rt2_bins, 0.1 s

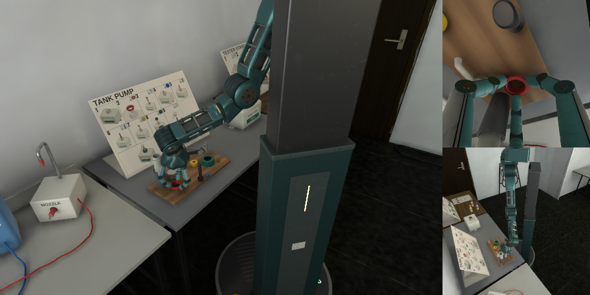R 76 374 33, 5 9 -99, -94 35 -1, 36, tips 0 -27 151, 23 13 151, -21 12 151. Base. Camera -737 350 692, 83 -15 -54, -20 -98 -3

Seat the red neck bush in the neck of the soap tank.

0 128 128 128 128 128 128 220 128 128 128 128 128 128 128 128 128 128 128 128
